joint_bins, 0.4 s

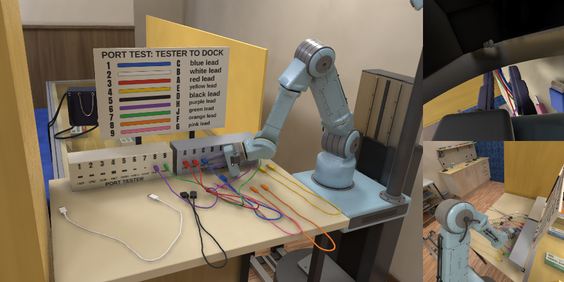R joints -19 32 -23 138 37 -66 116, 569 -67 63, 88 -35 -31, -29 11 -95, 21. Torso joints 429. Base. Camera 1057 973 599, -39 -84 -38, -91 41 5

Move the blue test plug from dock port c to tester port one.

129 129 128 127 127 128 129 74 128 128 128 128
